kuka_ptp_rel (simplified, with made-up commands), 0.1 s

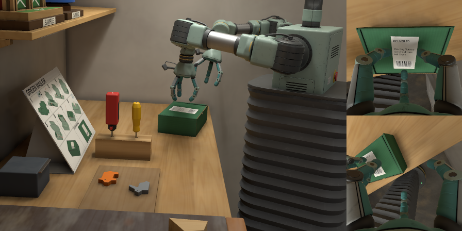R joints 99 54 -99 104 -105 82 -22, 518 -236 1039, 13 28 -95, -65 -70 -29, 108, tips 0 -62 147, 53 31 147, -54 31 147. L joints 97 3 -105 77 -111 92 -1, 536 -45 994, 6 1 -100, 68 -73 3, 63, tips 0 39 146, 35 -20 147, -34 -20 147. Torso joints 424. Base. Camera -312 1636 1438, 45 -85 -27, -88 -48 5

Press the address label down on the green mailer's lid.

R: GRIP(109.0)
L: PTP_REL {A1 0.46, A2 0.53, A3 0.17, A4 1.30, A5 0.02, A6 0.23, A7 0.63}
L: GRIP(67.1)
